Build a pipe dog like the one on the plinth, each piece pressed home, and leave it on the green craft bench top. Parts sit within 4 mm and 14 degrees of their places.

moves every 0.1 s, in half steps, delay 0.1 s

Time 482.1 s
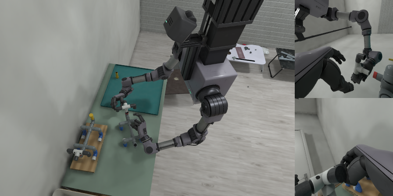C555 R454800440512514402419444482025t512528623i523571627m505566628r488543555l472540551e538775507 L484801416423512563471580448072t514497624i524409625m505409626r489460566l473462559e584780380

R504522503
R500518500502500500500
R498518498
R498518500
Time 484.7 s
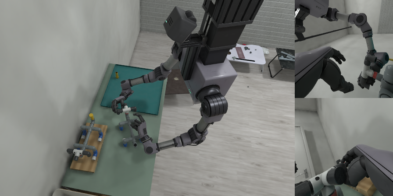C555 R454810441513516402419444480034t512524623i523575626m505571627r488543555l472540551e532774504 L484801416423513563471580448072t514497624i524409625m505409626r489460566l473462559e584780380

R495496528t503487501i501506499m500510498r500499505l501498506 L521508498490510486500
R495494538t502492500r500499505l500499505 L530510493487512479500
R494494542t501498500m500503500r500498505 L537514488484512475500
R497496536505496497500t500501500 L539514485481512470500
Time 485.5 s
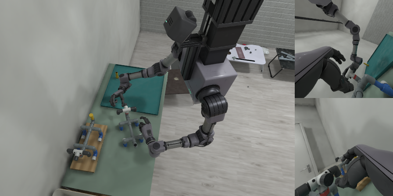C555 R453809453522525406418452469055t515511624i524582625m505582626r489540566l473538559e530772512 L499807411445553565492573433072t514497624i524409625m505409626r489460566l473462559e596780378

R475506528546486472500 L534506470478496463500
R462502542550496471500 L526506468480492464500
R452496552554504471500 L522508467482488464500
R446488563555516476500 L514510468484484467500
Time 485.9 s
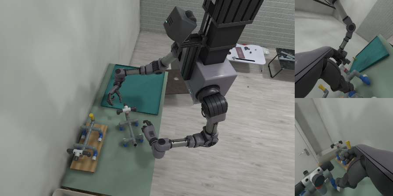C555 R446811463537551422414488451055t515512624i524582625m505582626r489540566l473538559e526769515 L507809403462577551516560421072t514497624i524409625m505409626r489460566l473462559e604778376

R442486573553526477500 L508514467486480467500
R451496578547534478500 L504514468488476467500
R458508584543538477500 L502514466490474468500
R474524589539542475500 L500510465491474472500
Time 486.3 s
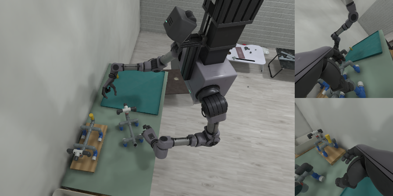C555 R435810478532569435406515470055t515512624i524582625m505582626r489540566l473538559e524767517 L508812396474588539539547421072t514497624i524409625m505409626r489460566l473462559e605778376

R487538591537544474500 L501508464491472472500
R499546597535546474500 L503506464491470474500
R504546602535548476500 L501504464491468474500
R506540603534548480500 L499502463490468476500
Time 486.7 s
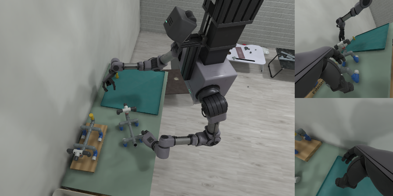C555 R432819501525581447408537514055t515512624i524582625m505582626r489540566l473538559e525766520 L509815386487595528567529432072t514497624i524409625m505409626r489460566l473462559e606778378

R509536605536548482500 L499498461492466478500
R513530608537550484500 L501496460493464480500
R515522606537550488500 L501494460493462482500
R514512604538550493500 L499492459493462484500
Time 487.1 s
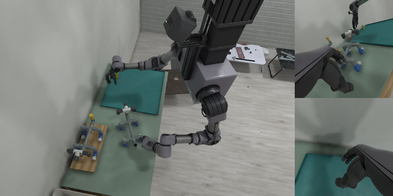C555 R433825522518590459423538550055t515512624i524582625m505582626r489540566l473538559e526766521 L510814378495597522584516448072t514497624i524409625m505409626r489460566l473462559e607778378

R515504606539550497500 L499490459492462486500
R516496604540548501500 L501488460494462487500
R517492599540546505500 L501486462496462489500
R514488580533538506500 L500486467495468493500
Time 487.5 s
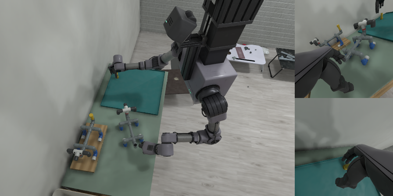C555 R435824545507598481447520583055t515512624i524582625m505582626r489540566l473538559e527766522 L510812370500598517596505474072t514497624i524409625m505409626r489460566l473462559e608777379

R513488563527530507500 L501488474497474495500
R511490543519518506500 L501494484498482498500
R507494526514510503500 L500496490498490500500
R504498511506506501500 L499496496498496500500
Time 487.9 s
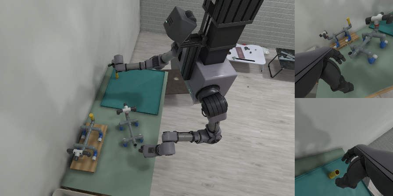C555 R437821559500600499464501593055t515512624i524582625m505582626r489540566l473538559e527766524 L510810364499599516600502491072t514497624i524409625m505409626r489460566l473462559e608777381

hold
R500502500 L500500500
L502502500500500500500
hold
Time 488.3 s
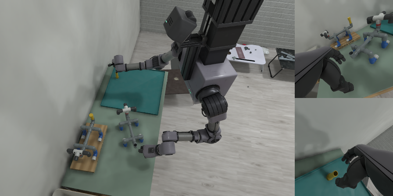C555 R437821559500600500465500594055t515512624i524582625m505582626r489540566l473538559e527766523 L510809364500599515600502492072t514497624i524409625m505409626r489460566l473462559e608777381

Rt500502500i500498500m500498500 L500500500t501497500i500502500m500501499
R500506500t500505500i500495500m500495500 Lt501494500i499505500m500505499
R500514498t500505500m500495500 Lm500505500
R500524498t500505500i500495500m500494500 Lt500495500i499505500m500505500
R500534498502500498500t500504500i500495500m500494500 Lt500496500i500505500m500505500
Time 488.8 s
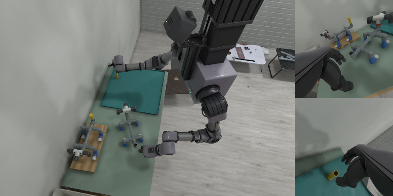C555 R437823559500600500465500594048t515515624i523578625m505578626r489540566l473538559e527766523 L510809364499599515600502492064t515492624i524413625m505413625r489460566l473462559e608777381

R500540498t500504500i500495500m500494500 Lt500495500i500503500m500502500
R499540496t500503500i500495500m500494500 Lt500499500i500501500
R500536498t500504500i500495500m500494500 Lt500497500i500502500m500502500
R500528500t500504500i500495500m500494500 Lt499500500i500501500m500501500
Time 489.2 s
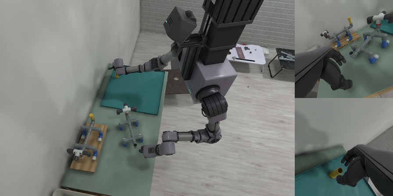C555 R437831558501600500465500594037t515520624i523572625m505571626r489540566l473538559e525767519 L510809364499599515600502492056t515488624i524417625m505417625r489460566l473462559e608777381

R500516500t500504500i500495500m500494500
R500508500t500504500i500495500m500494500 Lt500501500
Rt500504500i500495500m500494500
Rt500504500i500495500m500494500
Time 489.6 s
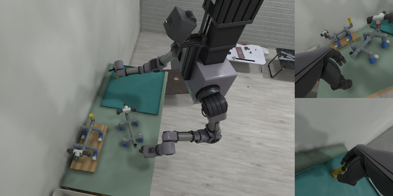C555 R437835558501600501465500594025t515524624i522566625m505563626r489540566l473538559e524767517 L510809364499599515600502492054t515488624i524418625m505418625r489460566l473462559e608777381

Rt500504500i500495500m500494499 L495500503502500500500
Rt500504500i500495500m500494499 L491502506506500501500
Rt500505500i500495500m500497500 L483504513512502502500
R500498500t500499500i500495500m500500499 L476506520516502503500
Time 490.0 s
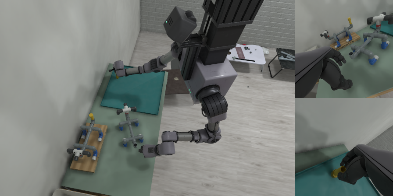C555 R437835558500600501465500594016t515527624i522560625m505557626r489540566l473538559e524767517 L509809365499599517600502492055t515488624i524418625m505418625r489460566l473462559e608777381

R500494500t500502500i500499500m500498500 L464506528521502506500
R500486502t501510497i500496498m500494497r500500499 L455504535529502507500
R498468502t502519494i500494497m500491496r500500497l500500497 L451502536533502506500
R496454499t501518495m500492496 L451500534533502506500
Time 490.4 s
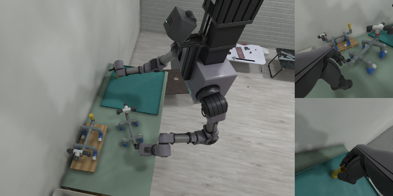C555 R437833558501600501465500594014t515528624i521558625m505556626r489540566l473538559e525767519 L500811372496593535599508491055t515488624i524418625m505418625r489460566l473462559e601779378

R496444489494496501500i499493498r500500497 L451496534535500506500
R494444475487492502500t501515496i499492497r500500497l500500498 L453490532535500506500
R490454453479486502500t501516495i499491497m500491496l500500498 L454486530535500506500
R488468433471478503500t501518494m500490495r500500497l500500498 L455484526534498504500
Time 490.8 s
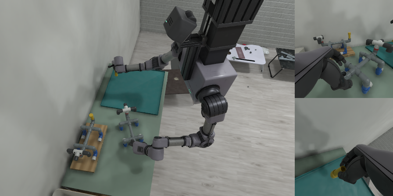C555 R436823556499600496463503593013t515530624i521558625m505556625r489540562l473538556e527766522 L491809380493583556599514493055t515488624i524418625m505418625r489460566l473462559e595780375

R484478408462470505500t502521494i499490497m500489495r500500497l500501498 L455480524536498504500
R484488389458464507500t502521493i499489496l500501498 L456478520536498504500
R486488377455462510500r500501497l500501498 L457474514534496502500
R488482374453460512500l500501498 L457470511534496502500
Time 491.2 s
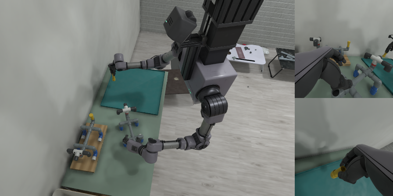C555 R433817536499596472444523580012t515530624i521558625m505556626r489540559l473538553e530767525 L481805386490565575598518498055t515488624i524418625m505418625r489460566l473462559e588780371

R495472373455460512500 L460468509534496502500
R501464374455460514500r500501499l500501499 L458468507536496503500
R506456377457462514500 L459466503534496502500
R513450382458462517500 L460462499535494500500
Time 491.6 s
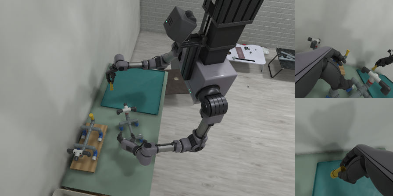C555 R433810504505580440420539545012t515530624i521558625m505556626r488541556l472540551e533768525 L471796388486540590598519506055t515488624i524418625m505418625r489460566l473462559e579779367

R519446384458462517500m500489494r500501499 L460460495535494500500
R525446385458464517500 L461462493535496500500
R527452385460466519500 L462464495533496500500
R530462381458468521500 L466466498529494499500
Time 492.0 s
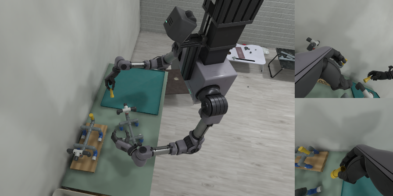C555 R438798479515561422407536510012t515530624i521558625m505556625r488542555l472540551e536769523 L462787388483516597598517514055t515488624i524418625m505418625r489460566l473462559e572778364

R528476379456474520500 L475474506520496500500
R527482377456478520500 L479480513514498501500
R526484371455482522500 L485488518510498500500
R524482370455488524500 L491494519
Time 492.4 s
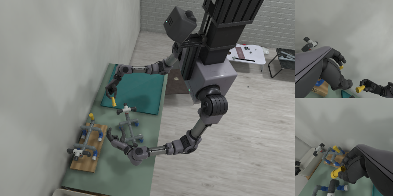C555 R444791452524538410404520483012t515530624i521558625m505556625r488543555l472540551e539775510 L456781389481502598597514519055t515488624i524418625m505418625r489460566l473462559e568777366

R521478374455494524500 L496498513
R518470379455498524500 L499500508
R514468401462502519500
R510472423469506515500 L500500502
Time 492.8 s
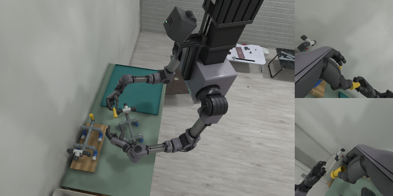C555 R449785426523512403403496476012t515530624i521558625m505556625r488543555l472540551e542778493 L455780392480501598597514519055t515488624i524418625m505418625r489460566l473462559e567778368

R507482448480506511500
R503488470489504506500
R503494486
R501498496498500500500
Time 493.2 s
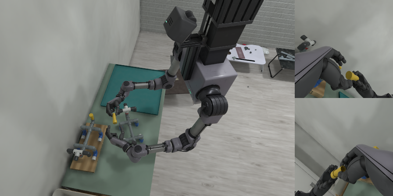C555 R450780416520500402403486480012t515530624i521558625m505556625r488543555l472540551e544779486 L455780392480501598597514519055t515488624i524418625m505418625r489460566l473462559e567778368

hold
hold
L499500504t500498500i500502500m500502500
L499502508502500500500t500495500i500505500m500505500
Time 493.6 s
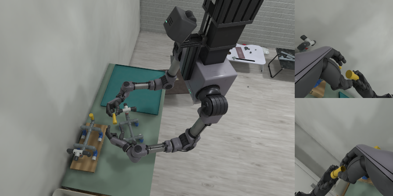C555 R450780416520500402403486480012t515530624i521558625m505556625r488543555l472540551e544779486 L455780392480501598597514519055t515488624i524418625m505418625r489460566l473462559e567778368

L499502516502498500500
L498502520t500495500i500505500m500505500
L498502524502498500500t500496500i500505500m500505500
L498502524t500496500i500505500m500505500
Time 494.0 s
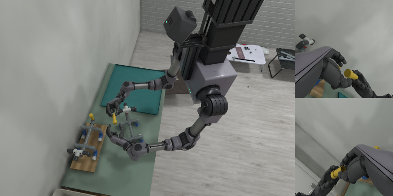C555 R450780416520500402403486480012t515530624i521558625m505556625r488543555l472540551e544779486 L455780395479500598597514520045t515484624i523423625m505423625r489460566l473462559e567778371

L499502518t500496500i500505500m500505500
L498500512t500496500i500505500m500505500
Lt500496500i500505500m500505500
Lt500496500i500505500m500505500
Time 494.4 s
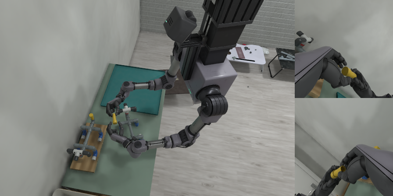C555 R450780416520500402403486480012t515530624i521558625m505556625r488543555l472540551e544779486 L454781399479499598597514521035t515479624i523429625m505429625r489460566l473462559e567778375

Lt500496500i500505500m500505500
Lt500496500i500505500m500505500
Lt500496500i500505500m500505500
Lt499500500i500501500m500505500
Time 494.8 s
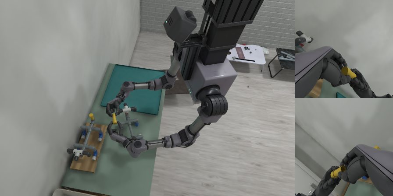C555 R450780416520500402403486480012t515530624i521558625m505556625r488543555l472540551e544779486 L454781399479499598597514521025t515475624i522435625m505435625r489460566l473462559e567778375

Lt500498500i500501500m500501500
Lt501490498i500504499m500503499r500500499
Lt502483495i499508497m500505497r500500497l500500497
Lt501484496m500506497
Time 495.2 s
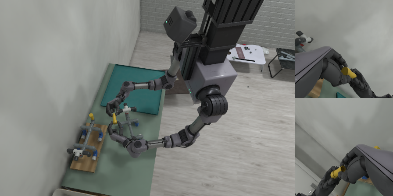C555 R450780416520500402403486480012t515530624i521558625m505556625r488543555l472540551e544779486 L454781399479499598597514521023t515475625i522436626m505437626r489460566l473462559e567778375

Lt501485496i499509498m500508497r500500497
Lt501485496i499509498r500500497l500500498
Ll500500498
Lt501484496i499509497r500500497l500500498
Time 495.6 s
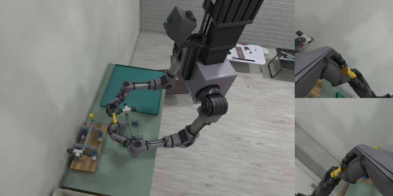C555 R450780416520500402403486480012t515530624i521558625m505556625r488543555l472540551e544779486 L454781399479499598597514521021t515473624i522437626m505438625r489460562l473462556e567778375

Rt501516495i499492497m500492496 Lt502483496i499510497r500499497l500499498
R500500498t500505499i500497499m500497499 Lt502483495l500499498
Rt500499500i500501500m500501500 Lt502482495m500508496r500499498l500499498
Lr500499498l500499498
R500500500i500501500m500501500 Lm500509496
R500500502t500499500i500501500m500501500 Lt502481495i499510497r500499499l500499499
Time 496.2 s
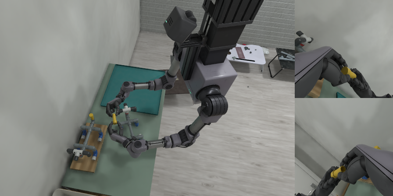C555 R450780416520500402403486480016t515528624i522559625m505558626r488543555l472540551e544779486 L454781399479499598597514521020t515473624i522437626m505438625r488459557l472461552e567778375

R499500504t500497500i500503500m500503500 Lr500499499
R498500512t500494500i501509500m500509500r500499503l500499502
R496500520t500492500i501511500m500514499r500498506l500499504 Lt502480494i499511497
R495500528t500491500i501512500m500514500r500497507l501498505
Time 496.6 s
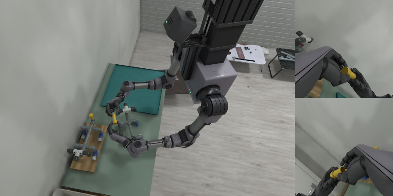C555 R450780417520500402403486480025t515524624i522565625m505563626r488542557l472539552e543779487 L454781399479499598597514521020t515473624i522437626m505438625r488457556l472460551e567778375

R494500531t500490500i501511500m500513500r500498506l500499505
R493500529t500489500i501511500m500511500r500500505l500499504
R494500521t500489500i501511500m500511500l500500503
R498500510t500489500i501511500m500511500
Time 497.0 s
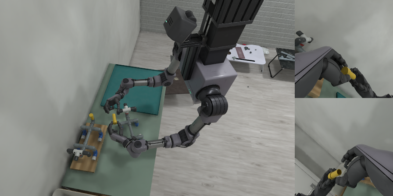C555 R449780423520500402403487480052t515512625i523579626m505580625r489540565l473538558e542778493 L454781399479499598597514521020t515473624i522437626m505438625r488457556l472460551e567778375

Rt500490500i501510500m500510500r500500501
R500500500t500494500m500506500
Rt500498500 Lt503479493i499512496
Rt500501500
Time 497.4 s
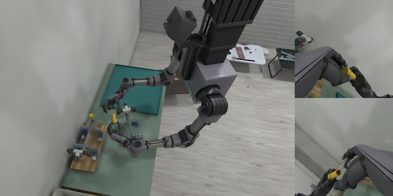C555 R449780424520500402403487480074t515501625i524591626m505590625r489540566l473538559e542778494 L454781399479499598597514521020t515473624i522437626m505438625r488457556l472460551e567778375

hold
Rt500502500i500497500m500497500
R500500498t500505500i499494500m500493500
Rt500509500i499491500m500490500
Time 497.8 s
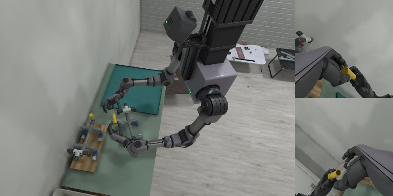C555 R449780424520500402403486480069t515504625i524588626m505588625r489540566l473538559e542778494 L454781399479499598597514521020t515473624i522437626m505438625r488457556l472460551e567778375

R500500500t500511500i499489500m500489500
R500500502t500511500i499489500m500489500
Rt500510500i499489500m500489500
Rt500510500i499489500m500488500
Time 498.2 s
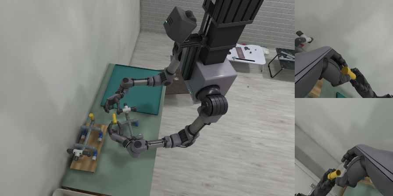C555 R449780424520500402403486480046t515515625i523576626m505576625r489540566l473538559e542778494 L454781399479499598597514521020t515473624i522437626m505438625r488457556l472460551e567778375

Rt500510500i499489500m500488500
Rt500510500i499489500m500488500
Rt500511500i499491500m500494500
Rt500511500i499494500m500494500
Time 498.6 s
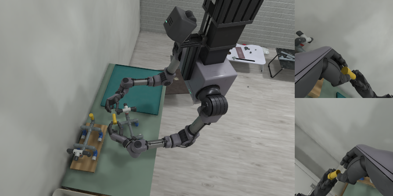C555 R449780424520500402403486480018t515528625i522562626m505560626r489540566l473538559e542778494 L454781399479499598597514521020t515473624i522437626m505438625r488457556l472460551e567778375

Rt500502499i500497499m500498499
Rt501508497i499493498m500493498r500500499l500500499 B499499500
Rt500502500i500498500m500499500r500500501l500500501 B492496500
Rt500502500i500499500m500499500r500500501l500500501 B479490500
